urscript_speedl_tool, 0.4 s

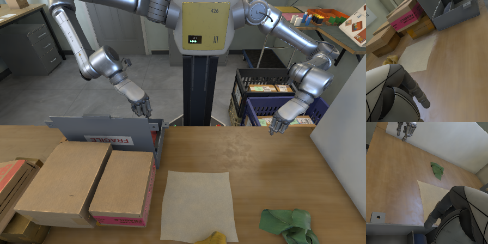R -167 491 563, 0 100 0, 83 0 -56, 22, tips 14 24 134, 17 77 136, 6 47 80, -11 44 71. L 383 569 545, 0 100 0, 83 0 56, 18, tips 15 -27 134, 16 -75 136, 7 -47 80, -11 -44 72. Base. Camera 682, -1 69 72, 100 1 0

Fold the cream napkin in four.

speedl(in_tool([0.032, 0.113, -0.044, 0.00, 0.01, 0.54]), a=5) # right
rq_move(201) # right
set_thumb([0.000, 0.000, 0.000]) # right
set_index([0.000, 0.000, 0.000]) # right
set_middle([0.000, 0.000, 0.000]) # right
set_ring([0.000, 0.000, 0.000]) # right
speedl(in_tool([-0.001, 0.000, 0.000, 0.00, 0.00, 0.00]), a=5) # left
rq_move(210) # left
set_thumb([0.000, 0.000, 0.000]) # left
set_index([0.000, 0.000, 0.000]) # left
set_middle([0.000, 0.000, 0.000]) # left
set_ring([0.000, 0.000, 0.000]) # left
set_base([0.000, 0.000, 0.000])
